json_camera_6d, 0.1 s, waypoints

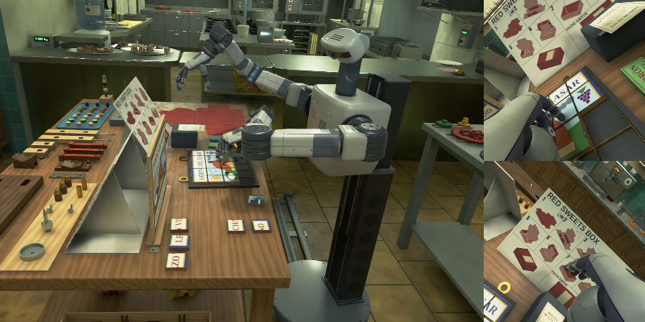R -190 -295 1505, -6 90 43, -97 5 -24, 96, tips 15 -12 123, 21 106 124, 4 106 125, -13 107 122, -28 104 102. L -60 -18 1529, -22 89 40, 97 14 22, 42, tips 15 -8 124, 15 -86 126, 7 -45 70, -10 -41 61, -22 -40 56. Base. Camera 667, 6 -90 -43
{"right": {"position": [-0.190, -0.295, 1.505], "rotation": [0.233, 0.428, -0.873, -0.971, 0.049, -0.235], "gripper": 0.096, "thumb": [0.015, -0.012, 0.123], "index": [0.021, 0.106, 0.124], "middle": [0.004, 0.106, 0.125], "ring": [-0.013, 0.107, 0.122], "little": [-0.028, 0.104, 0.102]}, "left": {"position": [-0.060, -0.018, 1.529], "rotation": [-0.144, -0.431, 0.891, 0.966, 0.135, 0.222], "gripper": 0.042, "thumb": [0.015, -0.008, 0.124], "index": [0.015, -0.086, 0.126], "middle": [0.007, -0.045, 0.070], "ring": [-0.010, -0.041, 0.061], "little": [-0.022, -0.040, 0.056]}, "base": [0.000, 0.000, 0.000]}

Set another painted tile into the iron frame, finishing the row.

{"right": {"position": [-0.190, -0.295, 1.505], "rotation": [0.233, 0.428, -0.873, -0.971, 0.049, -0.235], "gripper": 0.096, "thumb": [0.015, -0.012, 0.123], "index": [0.021, 0.106, 0.124], "middle": [0.004, 0.106, 0.125], "ring": [-0.013, 0.107, 0.122], "little": [-0.028, 0.104, 0.102]}, "left": {"position": [-0.059, -0.034, 1.516], "rotation": [-0.139, -0.432, 0.891, 0.967, 0.135, 0.216], "gripper": 0.040, "thumb": [0.015, -0.009, 0.124], "index": [0.015, -0.085, 0.126], "middle": [0.007, -0.045, 0.072], "ring": [-0.010, -0.041, 0.063], "little": [-0.021, -0.039, 0.057]}, "base": [0.000, 0.000, 0.000]}
